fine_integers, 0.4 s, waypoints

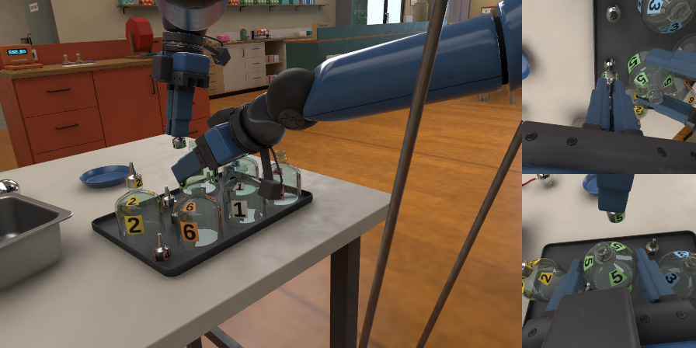R 500 168 82, 71 48 -52, 56 -83 0, 64. L 561 187 132, -8 20 -98, -93 -36 0, 8. Base. Camera -109 255 282, 90 -28 -34, -32 -95 -5
50035,16792,8242,-24074,-7367,-13489,6389,56142,18701,13154,-24792,16937,2711,759,0,0,0

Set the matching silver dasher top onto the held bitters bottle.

50016,16775,8284,-24060,-7383,-13496,5402,51298,17155,16430,-20128,21442,2559,17,6,-1,-3
